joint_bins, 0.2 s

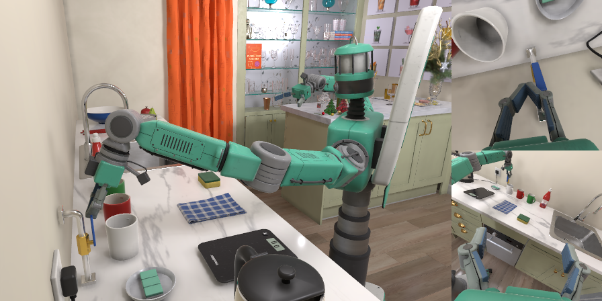R joints 141 63 75 136 119 26 4, 356 -101 1199, 36 87 -34, 93 -35 8, 116. L joints 129 71 69 43 78 86 -159, 460 885 1070, 26 33 -91, -79 61 0, 0. Torso joints 227. Base. Camera -142 1329 1432, 47 -83 -30, -87 -49 0

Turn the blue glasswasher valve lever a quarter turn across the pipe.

128 127 128 128 127 128 129 255 131 131 128 125 127 128 122 0 128 128 128 128
